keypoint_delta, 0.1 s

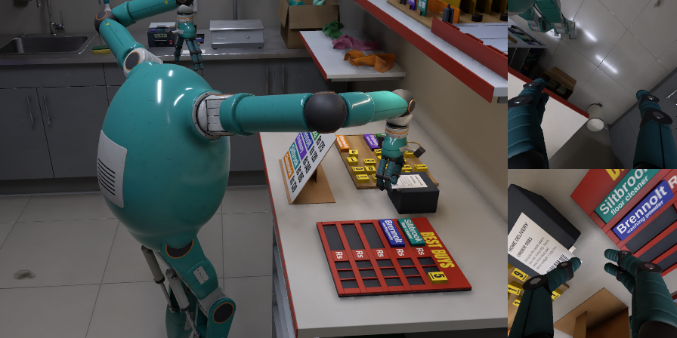R 373 716 1301, 0 100 0, -62 0 -78, 34, tips 0 -26 146, 12 25 147, -12 25 147. L -249 550 1937, -1 100 -1, -62 0 78, 126, tips 0 75 145, 12 -74 147, -12 -74 147. Base. Camera 822, 0 46 89, 100 1 0

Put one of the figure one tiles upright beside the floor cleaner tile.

R490500562509500499490500504t500501500i500500500m500500500 L500500500500500500500500500
